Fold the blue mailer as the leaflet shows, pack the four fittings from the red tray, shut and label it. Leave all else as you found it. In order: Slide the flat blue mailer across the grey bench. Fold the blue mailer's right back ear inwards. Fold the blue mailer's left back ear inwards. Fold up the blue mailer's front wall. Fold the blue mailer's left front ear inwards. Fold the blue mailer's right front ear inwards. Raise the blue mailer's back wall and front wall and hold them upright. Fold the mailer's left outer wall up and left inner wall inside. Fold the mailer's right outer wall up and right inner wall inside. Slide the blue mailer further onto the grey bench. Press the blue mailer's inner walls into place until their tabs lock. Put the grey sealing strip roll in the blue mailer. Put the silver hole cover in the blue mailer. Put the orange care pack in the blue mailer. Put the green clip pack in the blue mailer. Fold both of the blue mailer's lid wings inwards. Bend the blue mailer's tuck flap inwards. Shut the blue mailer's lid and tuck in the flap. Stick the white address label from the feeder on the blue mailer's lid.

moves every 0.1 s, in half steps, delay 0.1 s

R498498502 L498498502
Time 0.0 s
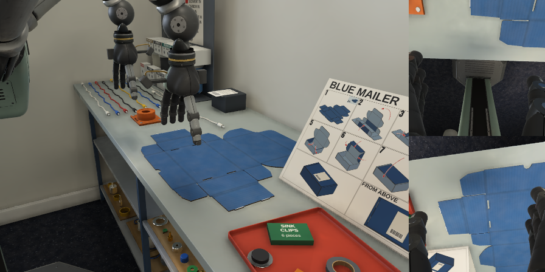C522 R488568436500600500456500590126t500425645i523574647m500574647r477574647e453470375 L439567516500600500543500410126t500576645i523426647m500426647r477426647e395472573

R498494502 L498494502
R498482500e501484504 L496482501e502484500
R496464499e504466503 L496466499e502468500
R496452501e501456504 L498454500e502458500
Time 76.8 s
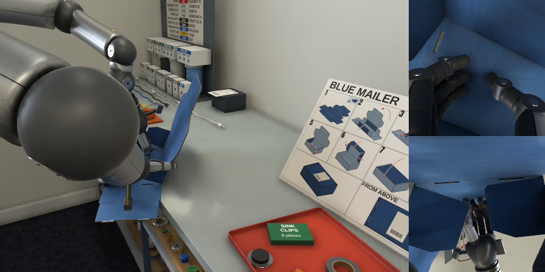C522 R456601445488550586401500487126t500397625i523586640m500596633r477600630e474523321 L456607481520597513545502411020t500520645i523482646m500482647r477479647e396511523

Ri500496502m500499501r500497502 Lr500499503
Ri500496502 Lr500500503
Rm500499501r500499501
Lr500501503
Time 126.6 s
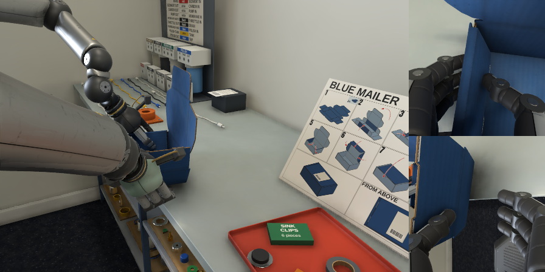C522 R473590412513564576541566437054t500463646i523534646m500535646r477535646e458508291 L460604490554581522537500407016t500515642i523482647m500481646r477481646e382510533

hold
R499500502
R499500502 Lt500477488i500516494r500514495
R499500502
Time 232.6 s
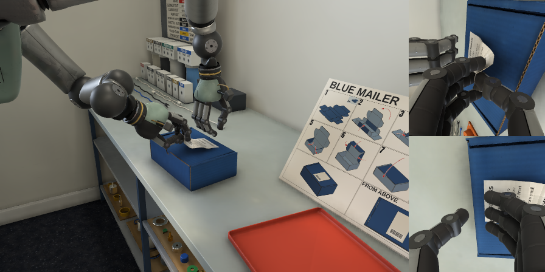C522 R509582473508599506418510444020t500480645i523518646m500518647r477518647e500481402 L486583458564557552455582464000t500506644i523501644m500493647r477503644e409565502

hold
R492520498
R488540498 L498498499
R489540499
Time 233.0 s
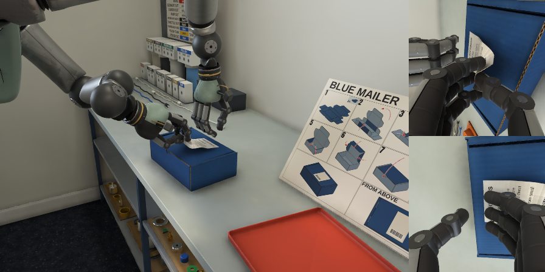C522 R508584473508599506418510444020t500480645i523518646m500518647r477518647e500482402 L486583457564557552455582464000t500506644i523501644m500493647r477503644e409565502

R496528498
R498514499
L497498496
L496508495
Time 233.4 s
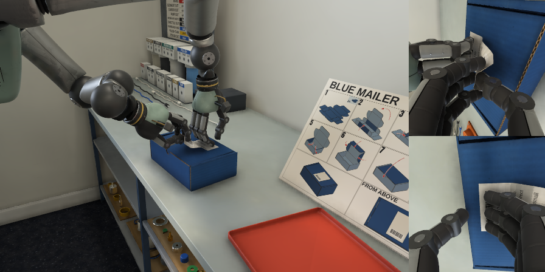C522 R507590473508599506418510444019t500480645i523518646m500517646r477517646e500486403 L486583458564557552455582464000t500506644i523501644m500493647r477504644e409565502

L495514497t500494498i500501500m500511495
Rm500501501 L496508498t500498499i500501500m500504498
Ri500501501r500502501 L500500500499502502500t500501500i500499500m500499500
Rm500502501 L500498500r500499500
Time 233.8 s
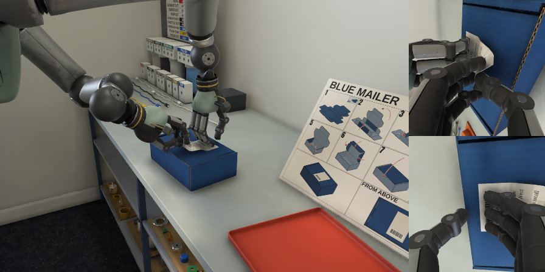C522 R507590473508599506418510444019t500480645i523517646m500517646r477517646e500486403 L485585457564557552455582464000t500506644i523502644m500492647r477504644e409565502

L499496502t500501500i500499500m500501500
L499496502499502502500t500501500i500499500
L499496502t500503500i500497500m500499499r500497500
Ri500502501m500503501 L500496500t500507500i500493501m500495499r500491501
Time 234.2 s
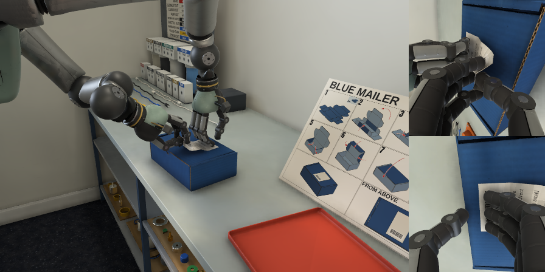C522 R507590473508599506418510444019t500480645i523517646m500517646r477517646e500486403 L486585457564559550454581464000t500507644i523500644m500491648r477503644e408565502

Rr500503501 Lt500512500i500488502m500491499r500482502
Lt500517500i500485502m500489500r500478502
L496500498t500509501i500495501m500500501r500490502
L486500493497502501500t500509501i500496501m500500501r500496501
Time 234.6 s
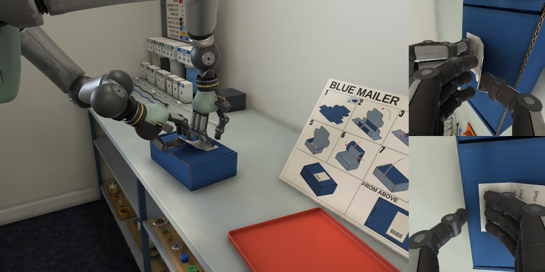C522 R507590473508599506418510444019t500480645i523518646m500517646r477518646e500486403 L486584458564559550453581464013t500515644i523490646m500484646r477488645e408565502

Rm500503501 L478500486496504503500t500506501i500495501m500498500r500498501
L471498483497506505500t500503500i500493500m500495499r500496500
L468496483495504509500t500499500i500494500m500496499
L464490486492504512500t500498500m500498500r500497500
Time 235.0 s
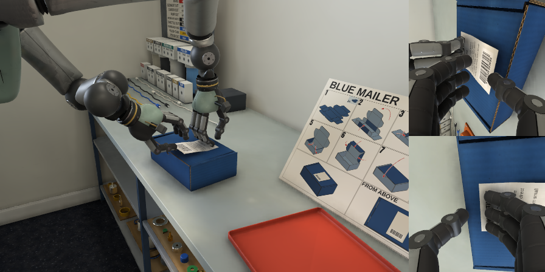C522 R507590473508599506418510444020t500480645i523518647m500518646r477518646e500486403 L482585455564561547451579464024t500524645i523484647m500482647r477483646e405567502

L465486489488504514500e461526484
Ri500502501 L476490494493502510500
hold
Rr500503502 L498500499500500500500
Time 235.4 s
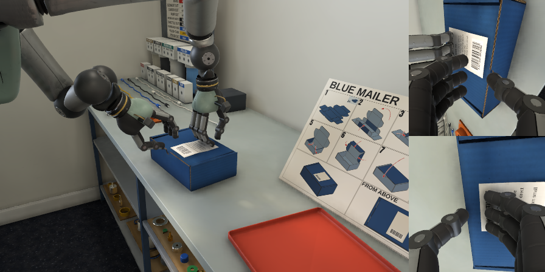C522 R507590473508599506418510444020t500480645i523518647m500518646r477518646e500486403 L475583453559569541443572460024t500522645i523480646m500480647r477480646e398572498

hold
Rm500503501
hold
R499498497r500503501 L491490518499500502500t500504500i500496500m500496500r500496500
R499482497e497484501 L475474548498500504500t500505500i500494500m500495500r500494500
